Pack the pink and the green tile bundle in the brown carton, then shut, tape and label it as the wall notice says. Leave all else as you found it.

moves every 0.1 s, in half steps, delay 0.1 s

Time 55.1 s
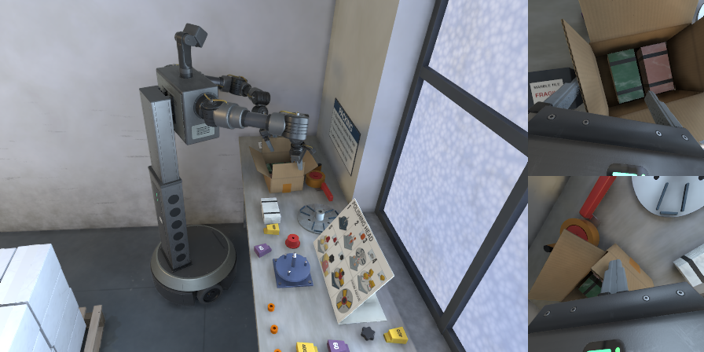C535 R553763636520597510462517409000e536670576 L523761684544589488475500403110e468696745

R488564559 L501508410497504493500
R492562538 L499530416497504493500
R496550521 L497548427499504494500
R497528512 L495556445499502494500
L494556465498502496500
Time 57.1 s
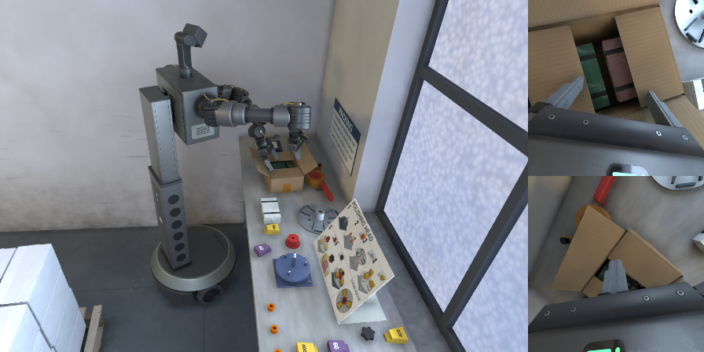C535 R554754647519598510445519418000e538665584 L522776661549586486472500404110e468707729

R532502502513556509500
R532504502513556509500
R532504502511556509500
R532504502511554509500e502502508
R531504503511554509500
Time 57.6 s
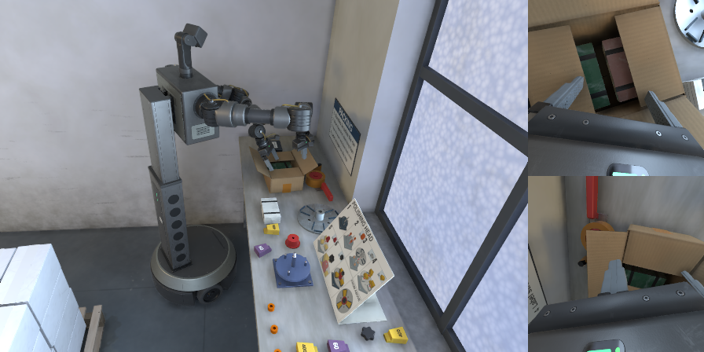C535 R562755648516598511413519454000e539667584 L522776661549586486472500404110e468707729

R531504503511554509500
R529504502511556509500
R531504501509556508500
R531504501509554508500
R531504503508554510500
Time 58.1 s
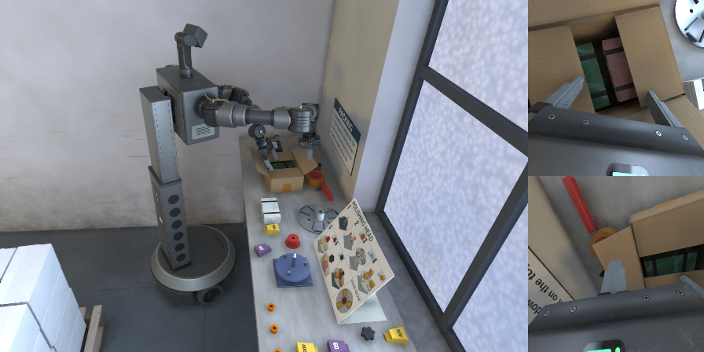C535 R569756648514598512401514500000e539669586 L522776661549586486472500404110e468707729

R531506503510556511500
R531504503510556511500
R531504501508554510500
R531504501508554510500e504504512
R531504503508554510500
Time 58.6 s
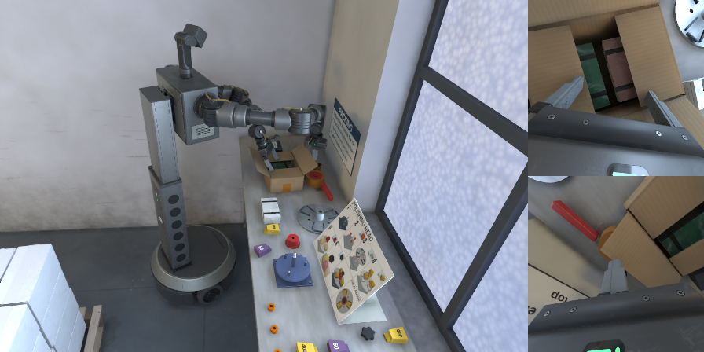C535 R577757649511598514411504545000e540672589 L522776661549586486472500404110e468707729

R531504503508556510500
R529506502508556510500
R529508502508554510500
R525532502506546509500
R517560499505536508500
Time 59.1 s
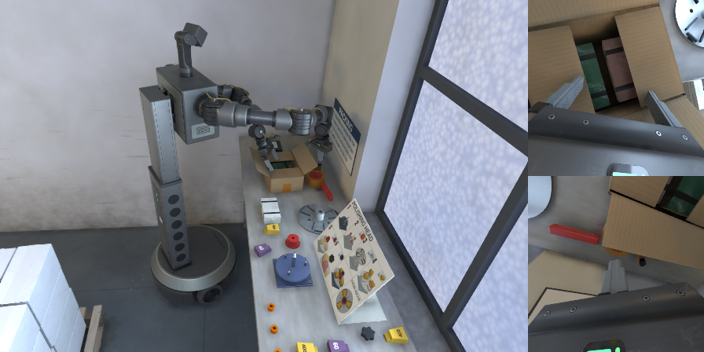C535 R584760650509598515440493579000e541676593 L522776661549586486472500404110e468706729

R501570498502520504500
R486558496
R473524494
R465490492500500500500
R459468493e496476469
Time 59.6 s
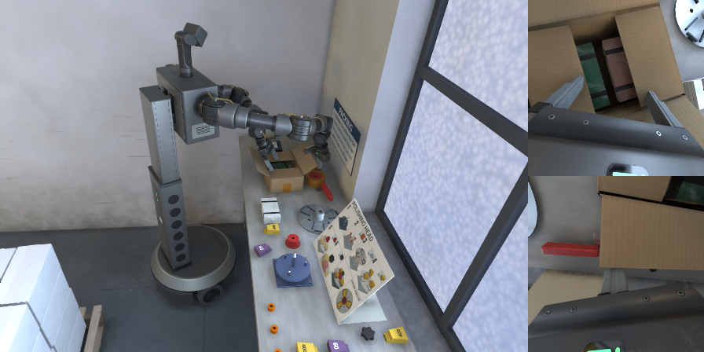C535 R581769649509598516447491585000e540682592 L522776661548586486472500404110e468706729

R452462490
R435462487
R421464483
R409476479
R406490480500500500500
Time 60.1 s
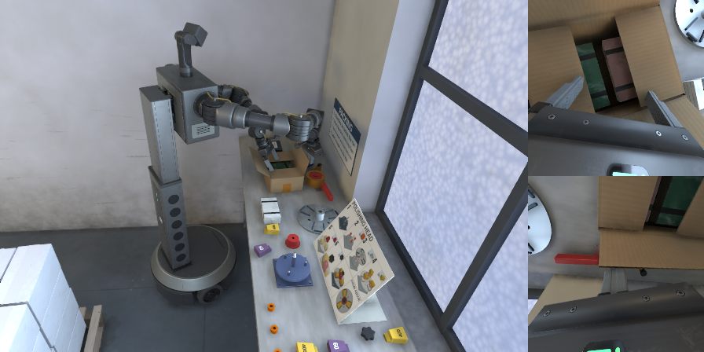C535 R565761646509598515447492585000e538677581 L522776661549586486472500404110e468706729

R408514481
R414532483
R429552485e492524483
R443560489e495526492
R464558493
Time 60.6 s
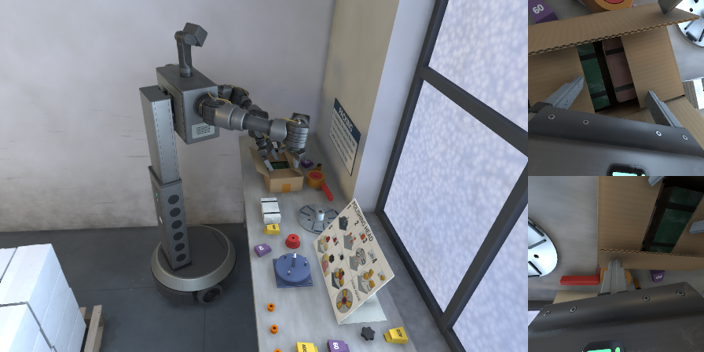C535 R547769642510598516448492585000e535681574 L522776661548586485471500404110e468706729

R476548497
R489530498
R494516498
hold
hold
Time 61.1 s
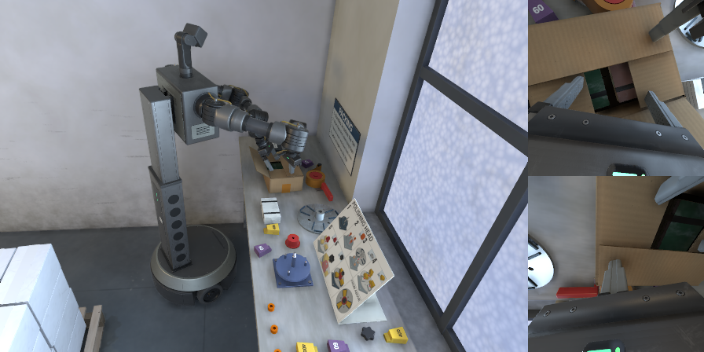C535 R544775641509598516447492585000e535685574 L522776661548586485471500404110e468707729

hold
L502482501
L501458503500500500500
L493428507502506501500
L483416515505514503500
L463434528509526508500e511436538
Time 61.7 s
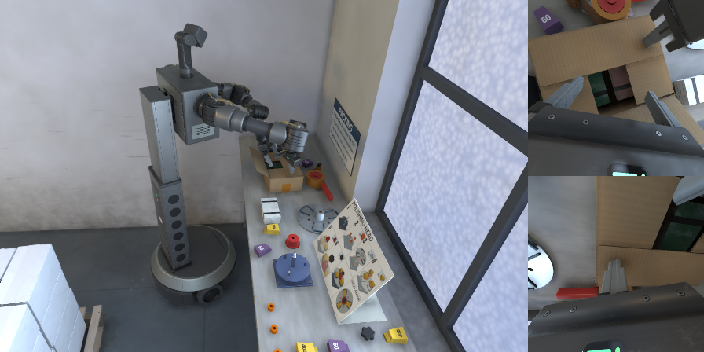C535 R544775641509598516447491585000e535685574 L521764662547587484467500405110e470700731

L447466542511538512500e508424555
L433488552512548515500e499434568
L429494555511552516500e491452573
L428496553509552515500
L429498552507552514500
